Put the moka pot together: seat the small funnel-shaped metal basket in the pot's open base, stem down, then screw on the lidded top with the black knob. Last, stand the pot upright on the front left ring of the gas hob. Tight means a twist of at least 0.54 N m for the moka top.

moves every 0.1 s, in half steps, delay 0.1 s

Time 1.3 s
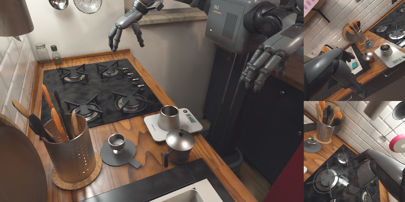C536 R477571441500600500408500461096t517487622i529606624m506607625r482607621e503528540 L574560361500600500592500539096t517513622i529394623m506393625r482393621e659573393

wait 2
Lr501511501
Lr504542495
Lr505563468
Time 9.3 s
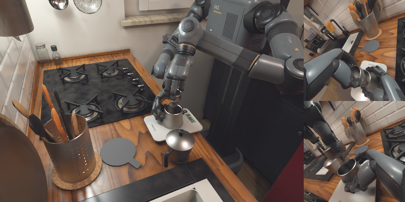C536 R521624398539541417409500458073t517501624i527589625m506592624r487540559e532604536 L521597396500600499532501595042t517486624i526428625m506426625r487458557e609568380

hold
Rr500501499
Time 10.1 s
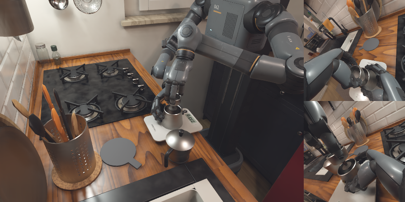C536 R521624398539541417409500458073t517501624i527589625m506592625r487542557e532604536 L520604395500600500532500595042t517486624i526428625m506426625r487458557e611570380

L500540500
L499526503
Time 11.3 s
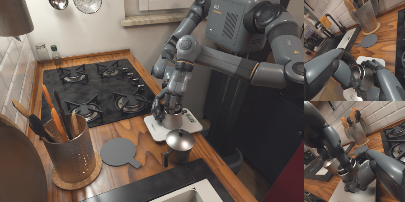C536 R521624398539541417409500458073t517502624i527589624m506592625r487542557e532604536 L520611395500600500532500595046t517488624i526428624m506424625r487458557e612572381

Lt500503500i501488501m500493500r500501505
Lt500499500i501489500m500493500r500501505
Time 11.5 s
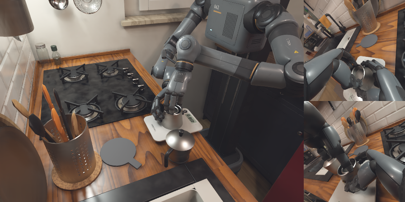C536 R521624398539541417409500458073t517502624i527589624m506592625r487542557e532604536 L520611395500600500532500595052t517491624i526422625m506422624r487458558e612572381

Li500497500m500494500r500501506
Li500501500r500501505
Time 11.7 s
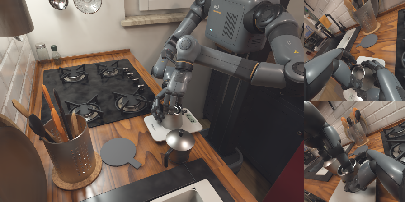C536 R521624398539541417409500458073t517502624i527589624m506592625r487542557e532604536 L520611395500600500532500595057t517490624i527416625m506419624r487459561e612572381

hold
Li500502500m500499501r500500502
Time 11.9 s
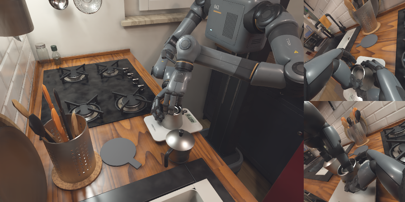C536 R521624398539541417409500458073t517502624i527589624m506592625r487542557e532604536 L520612395500600500532500595056t517489624i527417625m506416624r487460565e612572381

Lm500502500
L500498500r500500501
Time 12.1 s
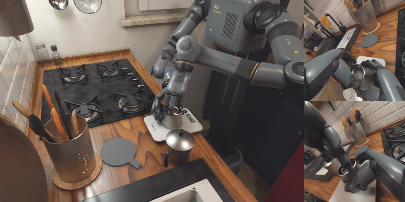C536 R521624398539541417409500458073t517502624i527589624m506592625r487542557e532604536 L520612395500600500532500595056t517489624i527418625m506415625r487460566e612572381

Lm500502500
hold
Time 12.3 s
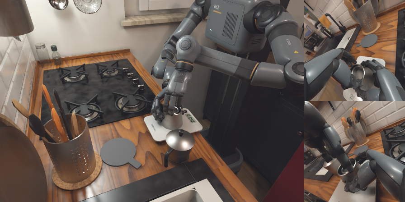C536 R521624398539541417409500458073t517502624i527589624m506592625r487542557e532604536 L520612395500600500532500595055t517489624i527418625m506417624r487460566e612572381

Rt501519500i499491500m500490499 L500488500500494500500t500506500i501494500m500495500
Rt502531498i499485500m500484498 L499466498500484500500t500512500i501488500m500489500
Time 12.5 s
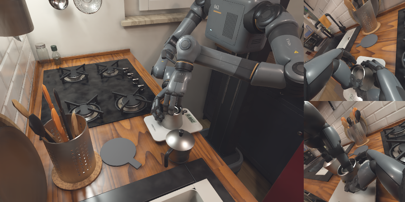C536 R521624398539541417409500458073t517502624i527589624m506592625r487542557e532604536 L520611395500600500531500595055t517489624i527418625m506417625r487460567e611572381

Rt502534497i499484500m500483498r500501500 L501448484500468500500t500516500i501486500m500484500e469478496
Rt502535496i499483499m500482498 L502436461499448498500t500517499i502484499m500482500e461444486
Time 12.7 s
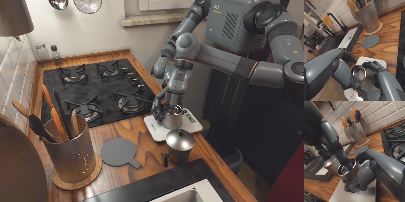C536 R521624398539541417409500458071t517502624i527589625m506591624r487542557e532604536 L520607394499600500524500597070t517497624i528410625m506410625r487460567e608570381

L505444430499438498500t500513498i501487499m500486500e470418481
Ri499483499 L507470404501438497500t500508498e488430486
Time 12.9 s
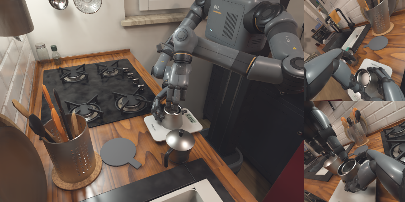C536 R521624398539541417409500458071t517503624i527588625m506591624r486543557e532604536 L521599389499600500502500600093t517508623i529399625m506398625r487460567e605562379

Rr500500499 L511490389501442497500i500497499e494452492
L511500385500444500500e489468497
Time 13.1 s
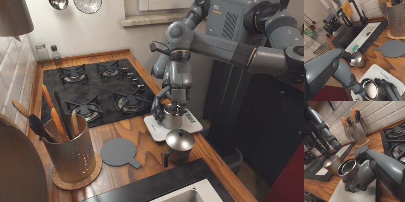C536 R521624398539541417409500458071t517503624i527588625m506591624r486543557e532604536 L521597381500600500484500599096t517511622i529395624m506394625r487460567e604558378

L508504397498450501500e490472498
L506510420497462499500e487472500
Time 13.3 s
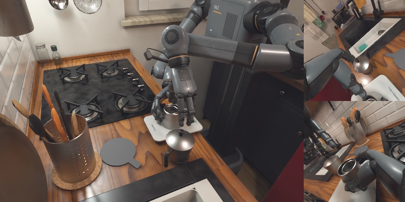C536 R521624398538541417409500458071t517503624i527588625m506591624r486543556e532604536 L523597365500600501459499591096t517513622i529396624m506393625r487460567e603553377

L505510453499476498500e491472500
L503510480e493482499
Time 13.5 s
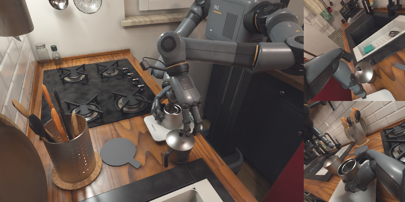C536 R521624398539541417409500458071t517503624i527588625m506591624r486543556e532604536 L524599357501600500448500585096t517513622i529396624m506393625r487460567e601550378

L502506495498498501500e497492499
hold
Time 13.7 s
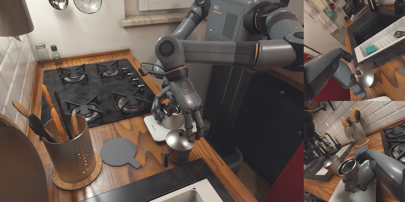C536 R521624398539541417409500458071t517503624i527588625m506591624r486543556e532604536 L524600356501600500445500584096t517513622i529396624m506393625r487460567e601549377

hold
hold
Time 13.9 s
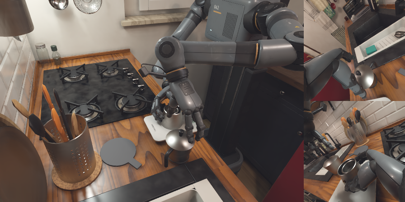C536 R521624398539541417409500458071t517503624i527588625m506591624r486543556e532604536 L524600356500600500445500584096t517513622i529396624m506393625r487460567e601549377

L502518499
L504536498
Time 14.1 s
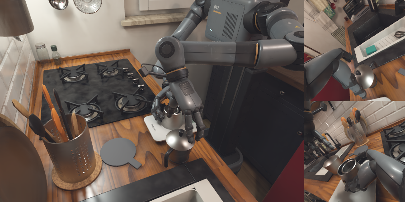C536 R521624398539541417409500458071t517503624i527588625m506591624r486543556e532604536 L524600356500600500445500584096t517513622i529396624m506393625r487460567e601550377

L504546498
L504548498
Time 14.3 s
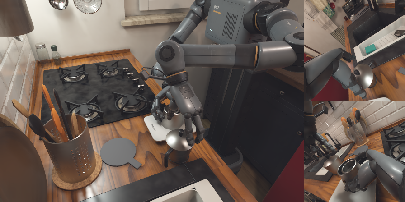C536 R521624398539541417409500458071t517503624i527588625m506591624r486543556e532604536 L524605356500600500446500584096t517513622i529396624m506393625r487460567e602551378

L502544499501500502500
L502538499
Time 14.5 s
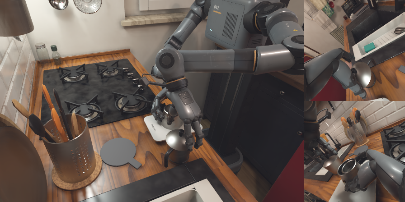C536 R521624398539541417409500458071t517503624i527588625m506591624r486543556e532604536 L525610355500600500446500584096t517513622i529396624m506393625r487460567e602553378

L500532500
L500528500
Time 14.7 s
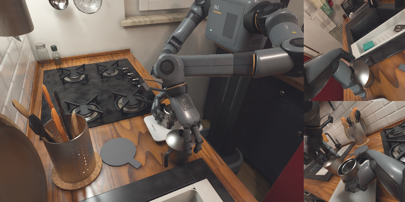C536 R521624398539541417409500458071t517503624i527588625m506591624r486543556e532604536 L525614355500600500446500584096t517513622i529396624m506393625r487460567e602555378

L500516500
hold
